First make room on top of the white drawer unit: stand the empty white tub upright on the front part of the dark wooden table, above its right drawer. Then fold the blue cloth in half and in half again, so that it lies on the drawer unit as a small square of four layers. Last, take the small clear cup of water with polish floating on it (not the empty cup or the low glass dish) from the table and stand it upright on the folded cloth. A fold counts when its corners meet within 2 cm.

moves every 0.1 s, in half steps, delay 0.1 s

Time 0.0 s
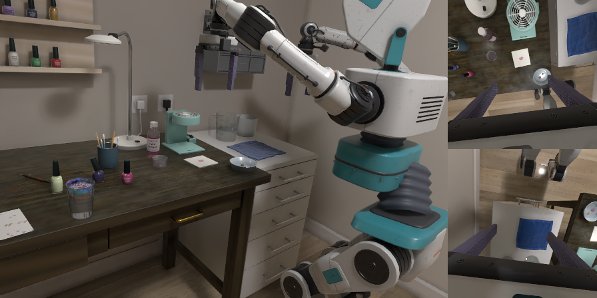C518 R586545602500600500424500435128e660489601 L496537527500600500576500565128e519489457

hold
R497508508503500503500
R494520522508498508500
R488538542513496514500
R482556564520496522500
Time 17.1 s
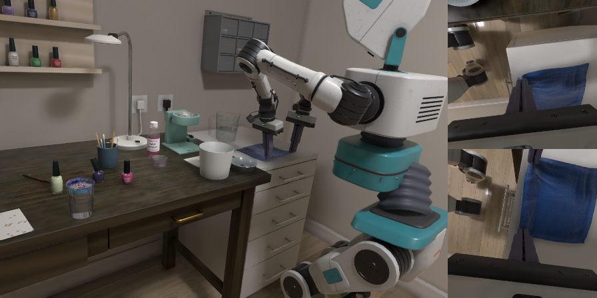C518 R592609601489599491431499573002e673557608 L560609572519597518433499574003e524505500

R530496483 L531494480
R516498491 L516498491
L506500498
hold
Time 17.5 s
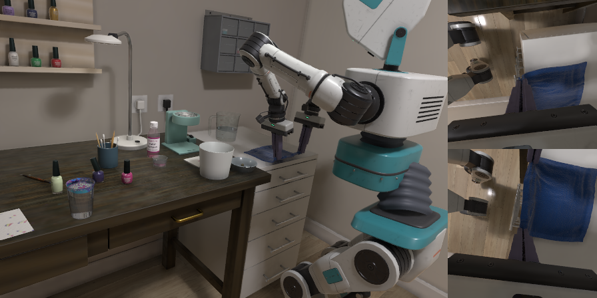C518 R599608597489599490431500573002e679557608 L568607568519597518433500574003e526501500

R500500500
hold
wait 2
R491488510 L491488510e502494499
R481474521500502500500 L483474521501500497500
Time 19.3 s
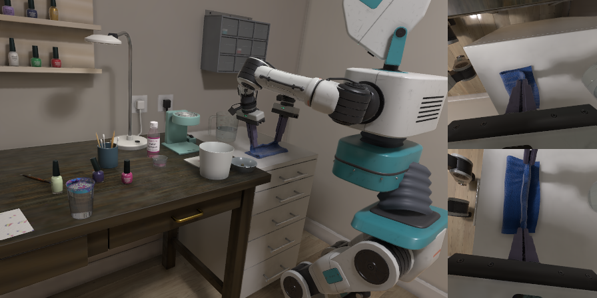C518 R575606624488599488434501575002e653549606 L544606595526594522434501575003e527520508

R492516508 L494516507
hold
hold
R502500499
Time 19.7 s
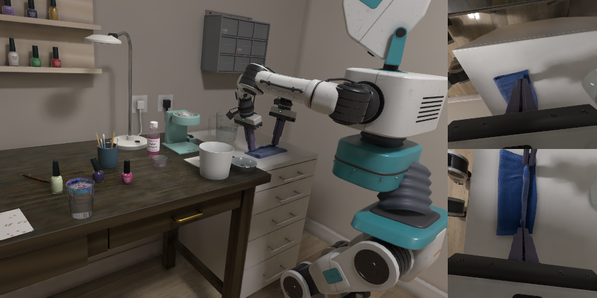C518 R573610626487598489434500575002e651550606 L543610597525594522434500575003e528524510

hold
hold
R500500500500500500524 L500500500500500500523
hold
hold
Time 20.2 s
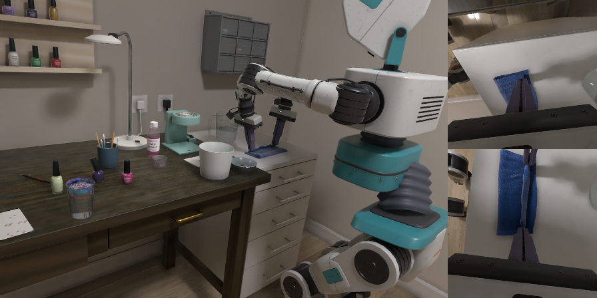C518 R573610626487598489434500575002e651550606 L543610597525594522434500575003e528523510

hold
hold
hold
hold
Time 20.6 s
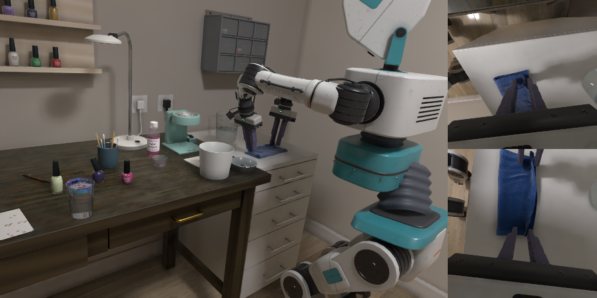C518 R573610626487598489434500575026e651550606 L543610597525594522434500575026e528523510

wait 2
R488502514 L487500514503500503500
R476502526 L475498528507500506500
R470498532 L470494532509500507500
R470488532500502500500 L471482530509502507500
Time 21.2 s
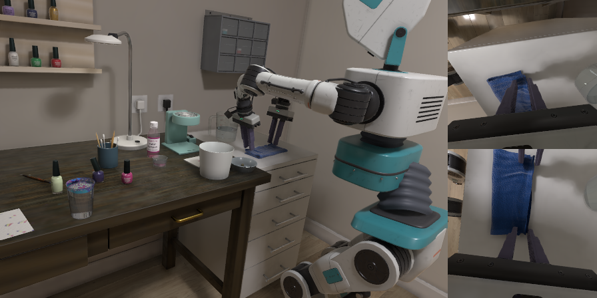C518 R570610630487598488434500575026e647549604 L539609601523594525434496575026e529524511

R477460517500506500500 L477456512506504508500e503468501
R485438496503512501500 L484434487502510510500e491444484
R481450476504528500500 L476436454501522517500e473440464
R471478458504544498500 L465456428498534527500
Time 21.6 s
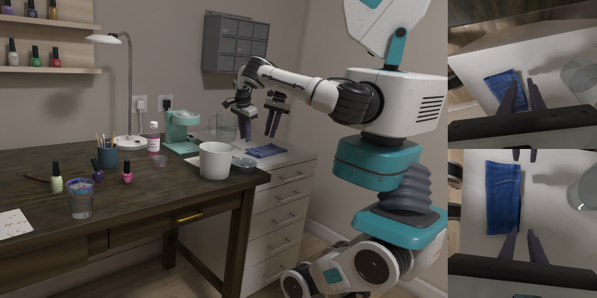C518 R565601632486598490440499580026e640542602 L534599601517594528440488579026e529518511

R465496450502552499500 L456470419498540531500
R465500450503554501500e496524491 L458472418498544531500
R466502451503556501500 L458474418496544532500
R468502451504556500500 L457474421496544532500
